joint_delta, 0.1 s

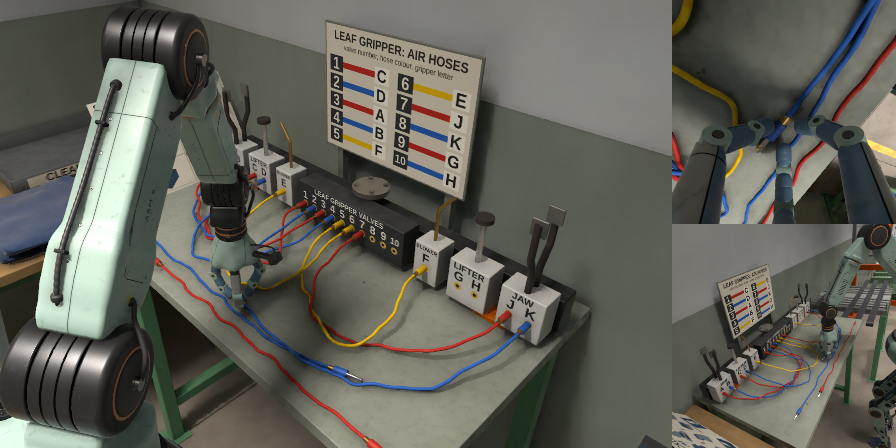R joints -35 31 116 -9 28 -131, 344 257 25, -1 -1 -100, -99 10 0, 25, tips 0 -20 146, 18 10 146, -18 10 146. Torso joints 290. Base. Camera -113 -495 752, 59 60 -54, 72 -70 0

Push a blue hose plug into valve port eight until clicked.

R501513499498487502490t500505498i494497497m507497497 B500500500
